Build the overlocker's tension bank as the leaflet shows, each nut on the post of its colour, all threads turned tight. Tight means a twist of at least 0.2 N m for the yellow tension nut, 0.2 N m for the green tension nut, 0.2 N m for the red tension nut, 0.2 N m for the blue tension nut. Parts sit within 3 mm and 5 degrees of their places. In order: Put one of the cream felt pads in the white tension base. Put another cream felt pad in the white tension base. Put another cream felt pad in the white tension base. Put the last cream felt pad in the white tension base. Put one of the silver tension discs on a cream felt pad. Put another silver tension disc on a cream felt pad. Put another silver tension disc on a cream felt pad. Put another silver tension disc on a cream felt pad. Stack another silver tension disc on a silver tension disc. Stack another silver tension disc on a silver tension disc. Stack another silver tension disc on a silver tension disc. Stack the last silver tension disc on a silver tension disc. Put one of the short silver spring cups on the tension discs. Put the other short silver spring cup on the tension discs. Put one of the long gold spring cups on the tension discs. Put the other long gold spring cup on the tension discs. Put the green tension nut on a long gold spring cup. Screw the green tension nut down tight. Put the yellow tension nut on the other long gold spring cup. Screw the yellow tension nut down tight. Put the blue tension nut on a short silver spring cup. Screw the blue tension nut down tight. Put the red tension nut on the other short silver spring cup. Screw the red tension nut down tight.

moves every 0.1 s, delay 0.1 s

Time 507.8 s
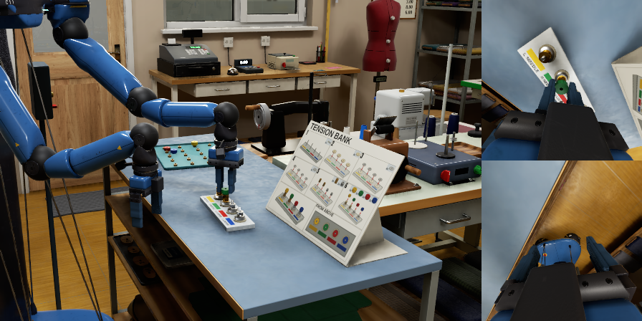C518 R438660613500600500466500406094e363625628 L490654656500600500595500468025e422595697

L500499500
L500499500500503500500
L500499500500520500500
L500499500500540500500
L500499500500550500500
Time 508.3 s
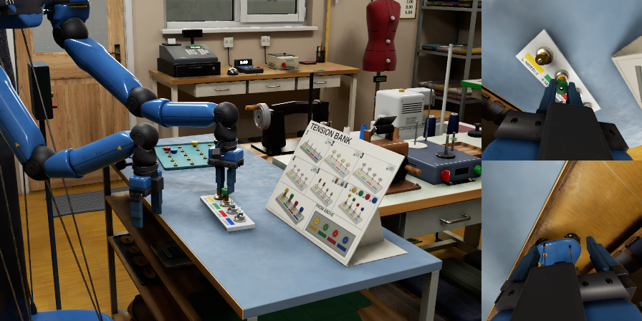C518 R438660613500600500466500406094e363625628 L490654656500600500586500448024e422595697

L500499500500551500500
L500499500500552500500
L500499500500552500500
L500499500500552500500
L500499500500551500500
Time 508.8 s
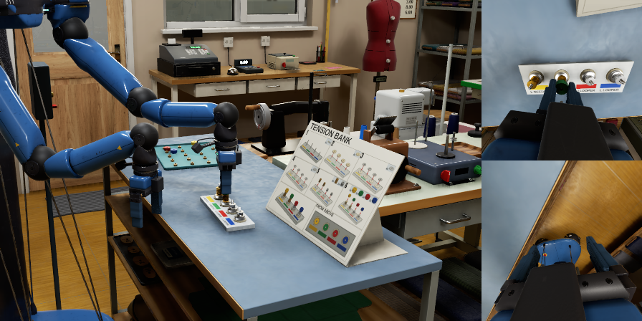C518 R438660613500600500466500406094e363625628 L490654656500600500504500400024e422595697

L500499500500551500500
L500499500500552500500
L500499500500552500500
L500499500500552500500
L500499500500552500500
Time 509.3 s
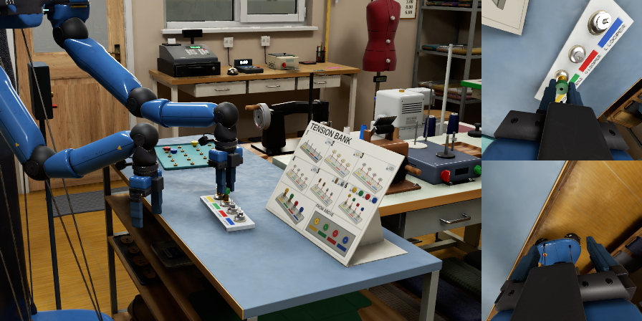C518 R438660613500600500466500406094e363625628 L490654656500600500419500441024e422596697

L500499500500549500500
L500499500500532500500
L500499500500512500500
hold
hold
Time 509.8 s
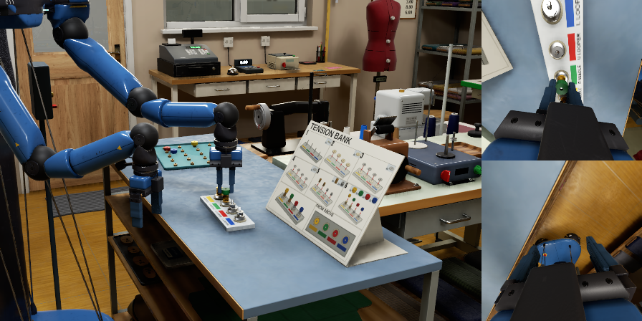C518 R438660613500600500466500406094e363625628 L490654656500600500400500495024e422595697

L500499500500508500500
L500499500500515500500
L500499500500517500500
L500499500500518500500
L500499500500518500500
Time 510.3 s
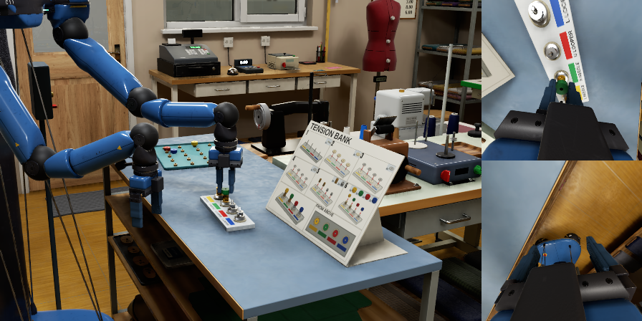C518 R438660613500600500466500406094e363625628 L490654656500600500401500516024e422595697

L500499500500518500500
L500499500500518500500
L500499500500518500500
L500499500500518500500
L500499500500519500500
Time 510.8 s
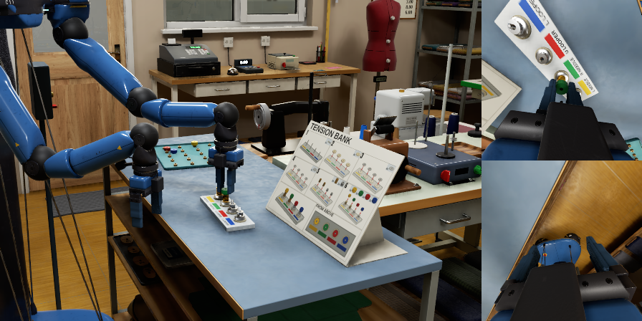C518 R438660613500600500466500406094e363625628 L490654656500600500412500547024e422595697

L500499500500519500500
L500499500500517500500
L500499500500511500500
hold
hold
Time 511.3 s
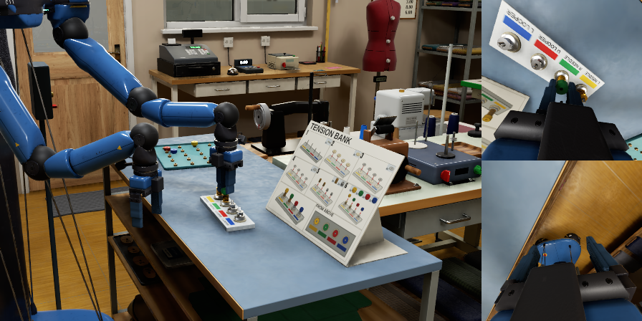C518 R438660613500600500466500406094e363625628 L490654656500600500426500568024e422595697

hold
hold
L500499500500502500513
hold
hold
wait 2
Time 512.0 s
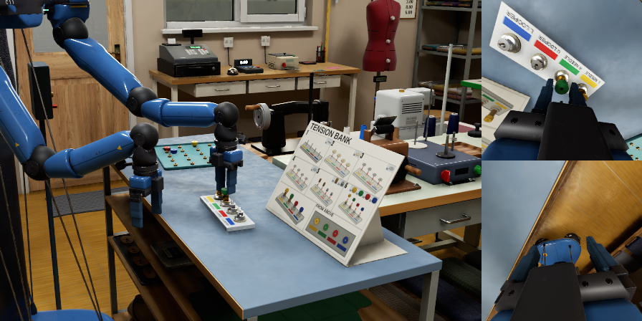C518 R438660613500600500466500406094e363625628 L490654655500600500427500569037e422595697

hold
L499499500
L499497500
L499493501
L500488502499500499500
L499487510499499498500
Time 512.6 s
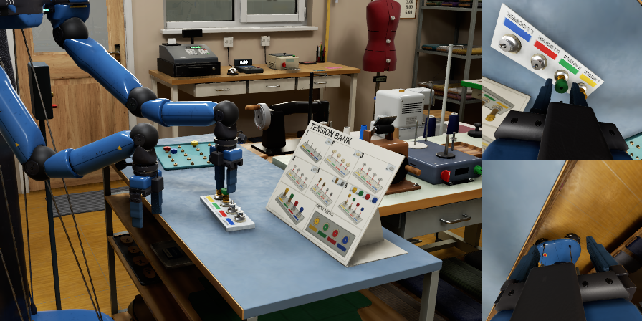C518 R438660613500600500466500406094e363625628 L490653656500600500428500569037e422595697

L495489524499499498500
L492493538498498497500
L490497549498495497500
L489501556498490497500
L488503558498485496500
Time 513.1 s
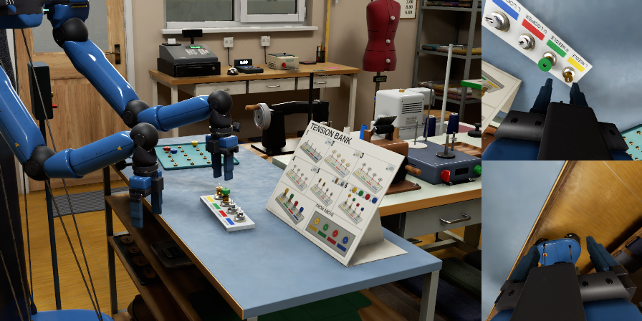C518 R438661613500600500466500406094e363625628 L487648671505600497425506566037e415609708

L488503559498479496500
L488502559497474497500
L488503560497471497500
L489503560497469497500
L489503560496467498500
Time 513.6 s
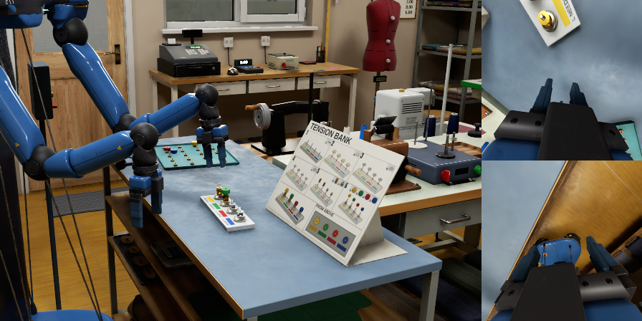C518 R438660613500600500466500406094e363625628 L480649703514599496406515530037e402624725

L488503560496467498500
L487503560497467498500
L488503560497467498500
L488502560497467499500
L487502560497467500500
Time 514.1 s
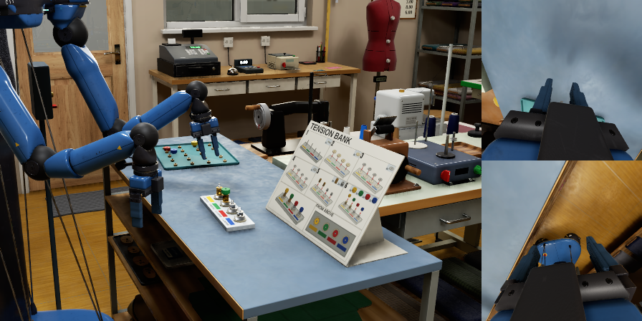C518 R438660613500600500466500406094e363625628 L473650736521598499407519468037e390630737

L487503560497467500500
L487503560497468500500
L487502560497468501500
L487502560497467501500
L487502560497468501500
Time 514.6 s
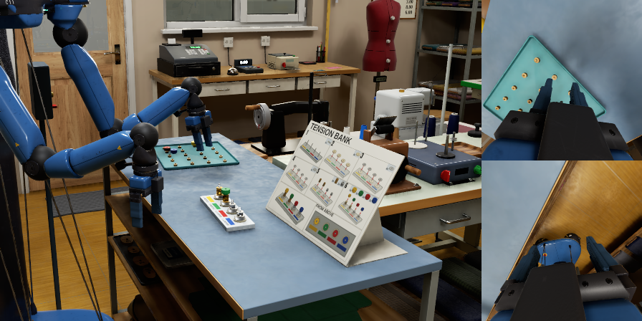C518 R438660613500600500466500406094e363625628 L466652769519598505444515418037e386631746

L487503560497470502500
L487503559497473502500
L487502559498478503500
L487502558498483503500
L487502555498488504500
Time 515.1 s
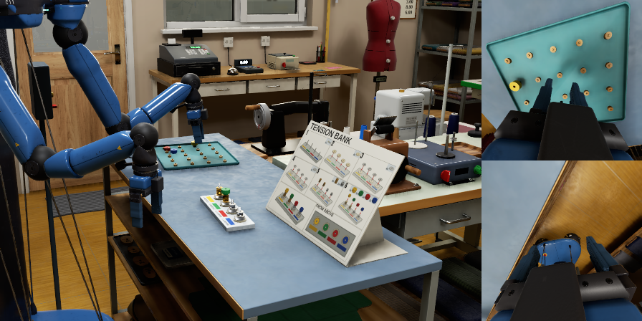C518 R438660613500600500466500406094e363625628 L458653802512599507494508401037e389628758

L488502549498493504500
L490503541498497504500
L492504531498499504500
L495504521498500503500
L497504511498500503500
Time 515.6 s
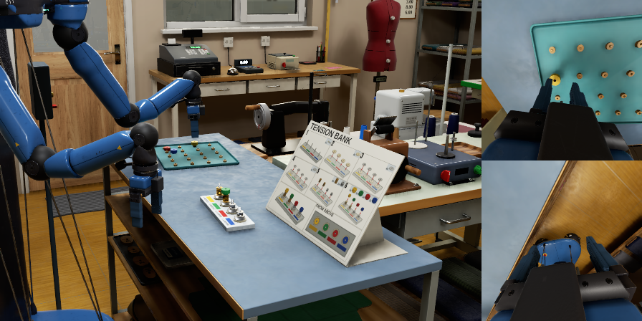C518 R438660613500600500466500406094e363625628 L452655826504600503506503400037e394621772

L498503503498500503500
L499501500
hold
L500500500500500500500
hold
hold
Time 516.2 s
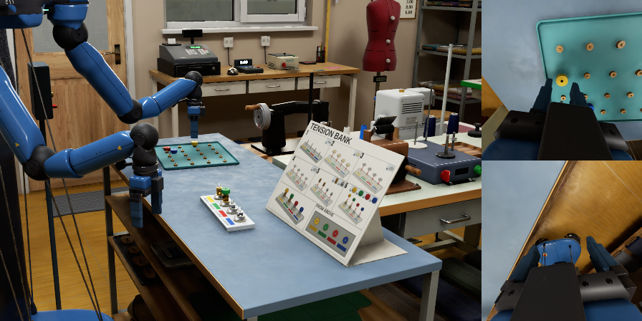C518 R438660613500600500466500406094e363625628 L451657829500600500506500400037e395619775

L500501500
L500504500
L499509499
L499513499
L499513500
L500511500
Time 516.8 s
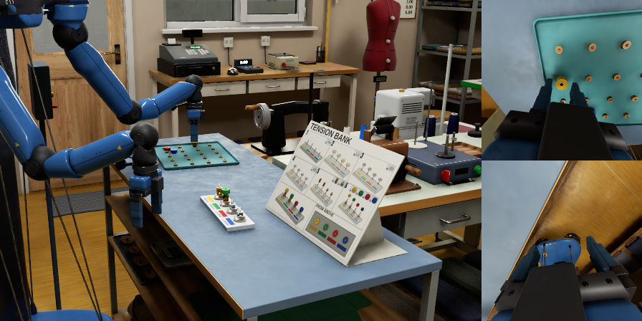C518 R438660613500600500466500406094e363625628 L451662829500600500506500400037e395620774

L500507500
L500503500500500500483
hold
hold
hold
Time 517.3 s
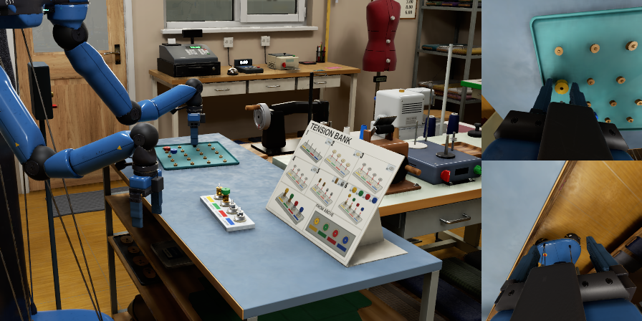C518 R438660613500600500466500406094e363625628 L451664829500600500506500400029e394620774

hold
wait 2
L500498500501500499500
L500495500
L500490499502500498500
L501484497503500497500
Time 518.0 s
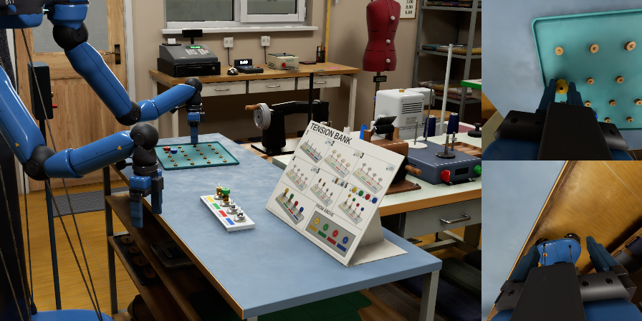C518 R438660613500600500466500406094e363625628 L451663829501600502506501400025e394621774

L504481486503500497500
L507481474502499496500
L509487460502495496500
L511493450501490496500
L512496444499484495500
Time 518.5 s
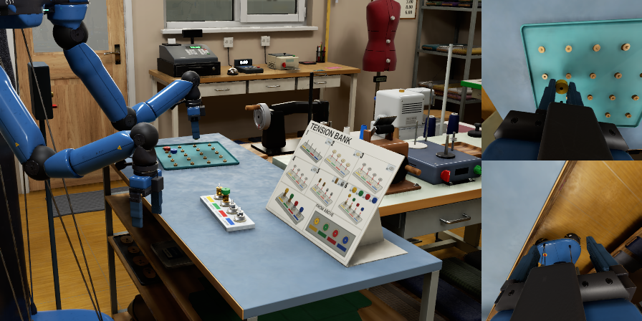C518 R438660613500600500466500406094e363625628 L454654815508599507512506401025e392625766

L513496442498479494500
L513497441496474493500
L513497441494469493500
L512497441492467494500
L513497440491466494500
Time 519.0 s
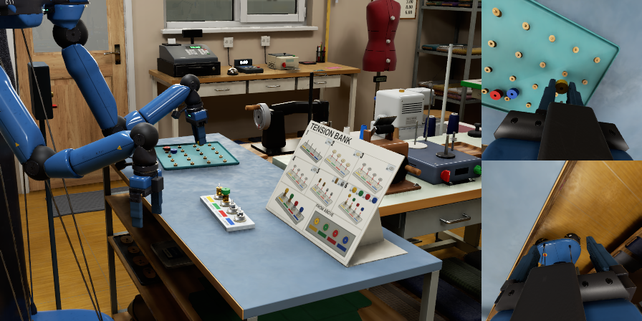C518 R438660613500600500466500406094e363625628 L462652783516598508557497418025e387630751

L513497440491466495500
L513497440490466496500
L513497440489466497500
L512497440489466498500
L512497440489466499500
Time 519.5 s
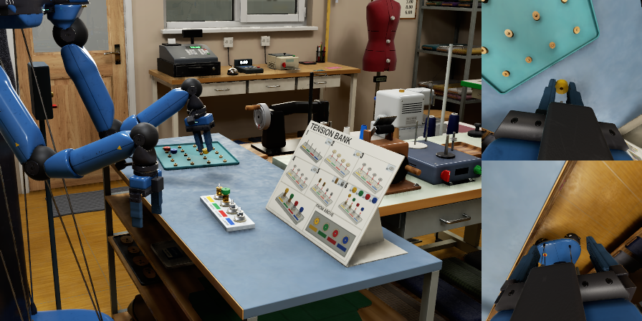C518 R438660613500600500466500406094e363625628 L469651750521598503594481470025e387632742

L513497440489466499500
L513497440489466501500
L512496440489466502500
L511496440490466504500
L511497440492468505500
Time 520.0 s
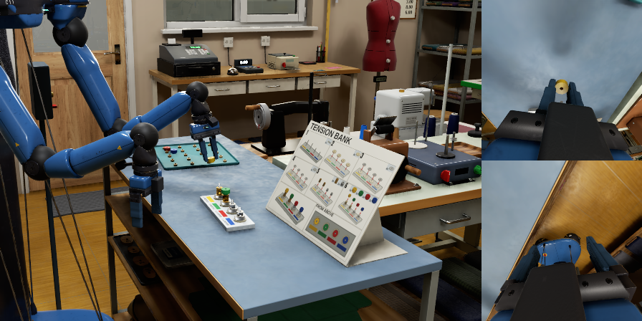C518 R438660613500600500466500406094e363625628 L476649717519598497592483536025e393629732

L511496440494472505500
L511495441495476505500
L511496444497482505500
L510498447498488505500
L508499454499493505500
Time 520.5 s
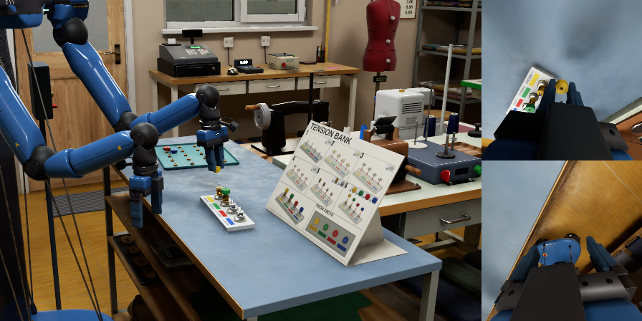C518 R438660613500600500466500406094e363625628 L482647686511599496567496574025e406620718

L507501462501497504500
L505503474501499504500
L502504485501500504500
L500503494502500504500
L500502499502500503500
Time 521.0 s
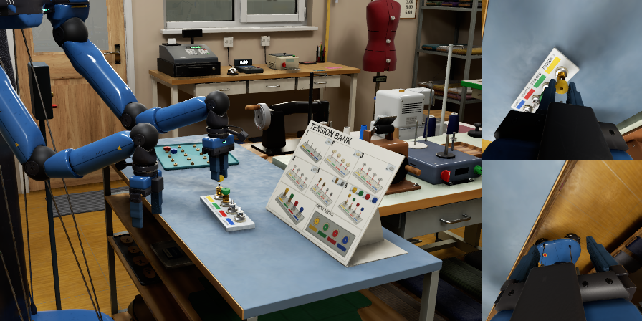C518 R438661613500600500466500406094e363625628 L485649670502600499564500577025e414610707

hold
hold
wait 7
L499500500
L499501500
L499503500
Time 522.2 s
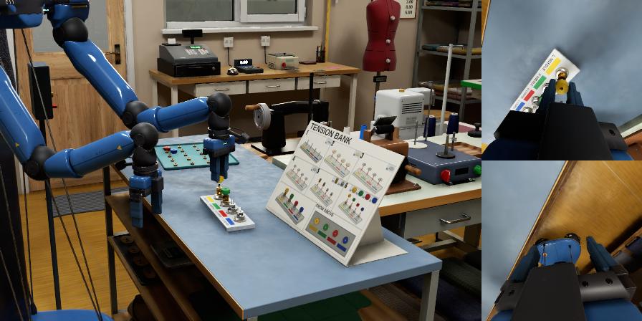C518 R438660613500600500466500406094e363625628 L484650670500600500564500577025e415608707

L499504500
L500504500
L500504500
L500504500
L500504500
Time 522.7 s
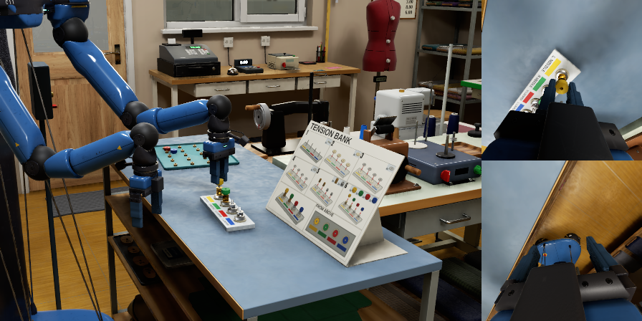C518 R438660613500600500466500406094e363625628 L484652670500600500564500577025e415609707

L499504500
hold
L499501500
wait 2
L499501500500523501500
L499501500500547501500
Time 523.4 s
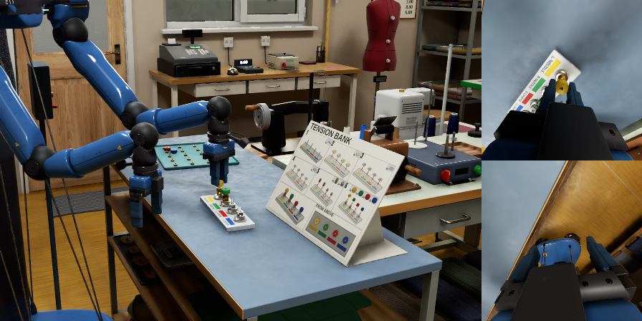C518 R438660613500600500466500406094e363625628 L485653670501600500564500577025e415609707

L500501500500555500500
L500501500500555500500
L500501500500555500500
L500501500500555500500
L500501500500555500500
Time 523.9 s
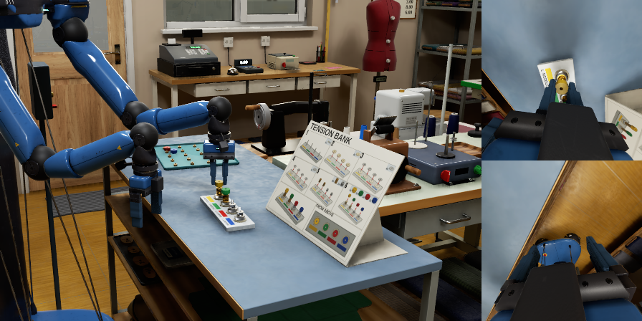C518 R438660613500600500466500406094e363625628 L485653670500600500600500491025e415609707

L500501500500555500500
L500501500500555500500
L500501500500555500500
L500501500500556500500
L500501500500556500500
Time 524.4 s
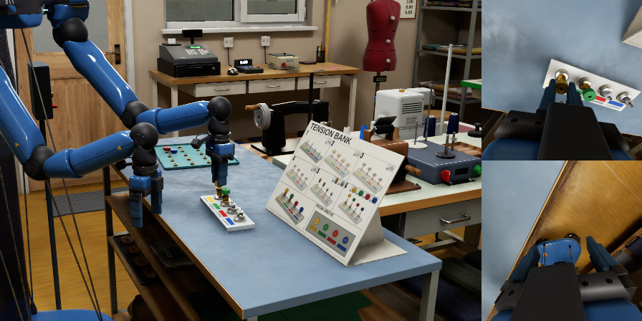C518 R438660613500600500466500406094e363625628 L485653670500600500542500409025e415609707

L500501500500555500500
L500501500500555500500
L500501500500555500500
L500501500500555500500
L500501500500555500500
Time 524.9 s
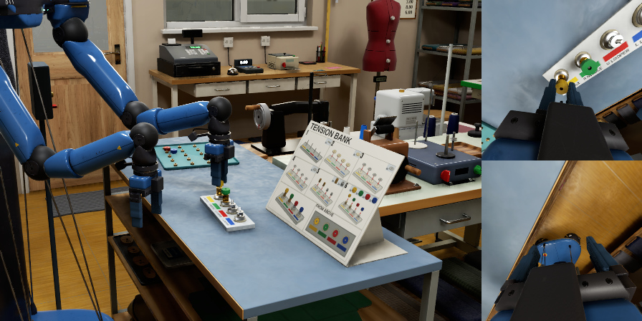C518 R438660613500600500466500406094e363625628 L485653670500600500442500418025e415609707

L500501500500556500500
L500501500500556500500
L500501500500555500500
L500501500500555500500
L500501500500555500500
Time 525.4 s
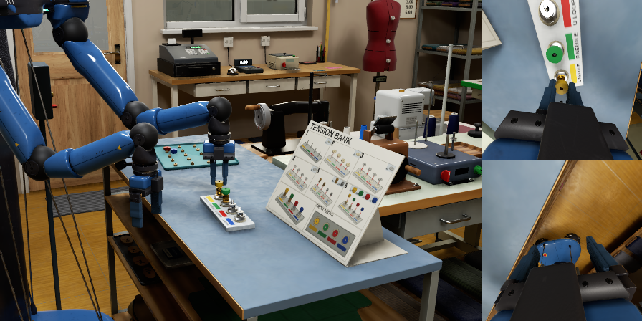C518 R438660613500600500466500406094e363625628 L484653670500600500400500509025e415609707

L500501500500555500500
L500501500500555500500
L500501500500556500500
L500501500500556500500
L500501500500555500500
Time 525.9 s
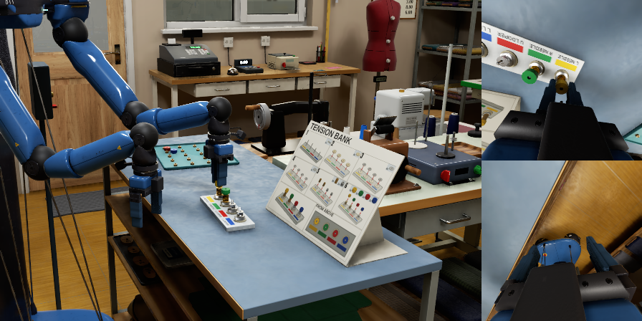C518 R438660613500600500466500406094e363625628 L484653670500600500459500591025e415609707

L500501500500551500510
L500501500500532500500
L500501500500512500500
hold
L500499500500496500500
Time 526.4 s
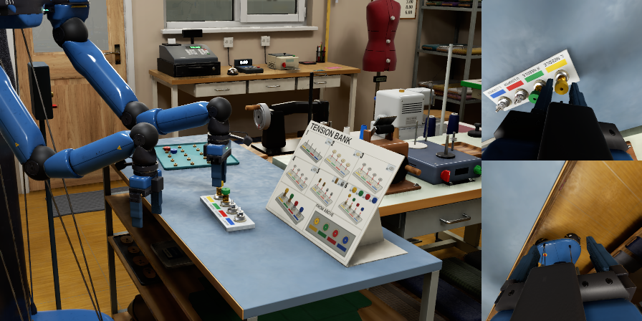C518 R438660613500600500466500406094e363625628 L484654670500600500528500596035e415609707

L500499500500476500500
L500500500500456500500
L500500500500448500500
L500499500500446500500
L500499500500446500500
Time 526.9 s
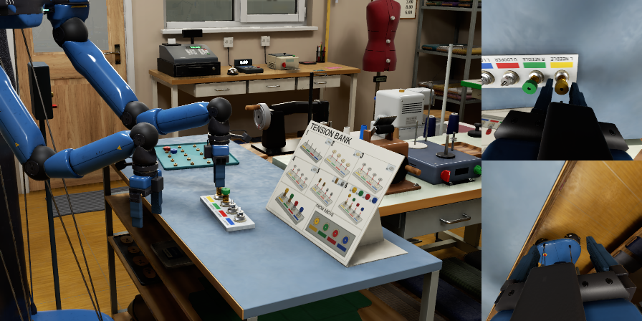C518 R438660613500600500466500406094e363625628 L484654670500600500473500596035e415609707

L500500500500446500500
L499500501500446500500
L499500501500445500500
L500500500500445500500
L500500500500446500500
